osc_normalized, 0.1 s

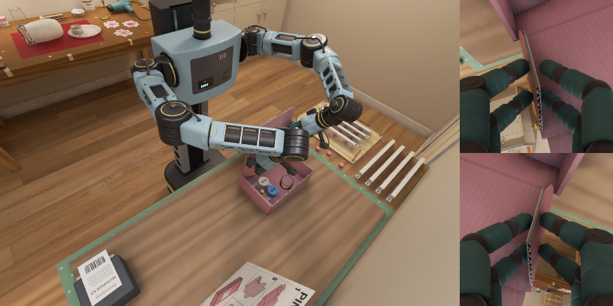R 474 -98 194, -51 7 -86, 25 -94 -23, 4, tips 19 -10 129, 19 11 131, -19 9 130, -19 -11 131. L 474 102 195, -51 -6 -86, -26 -94 22, 8, tips 19 10 130, 19 -14 131, -19 -11 131, -19 12 131. Base. Camera 741 -486 782, -45 45 -77, 65 76 6

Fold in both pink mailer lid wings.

[0.002, -0.009, 0.002, 0.001, 0.002, -0.061, 0.91, 0.000, -0.021, 0.003, 0.000, 0.029, 0.002, 0.000, 0.031, -0.001, 0.000, -0.029, 0.000, 0.001, 0.009, -0.001, -0.005, -0.004, 0.054, 0.81, 0.000, 0.024, -0.001, 0.000, -0.022, -0.002, 0.000, -0.022, 0.000, 0.000, 0.018, 0.000, 0.000, 0.000, 0.000]
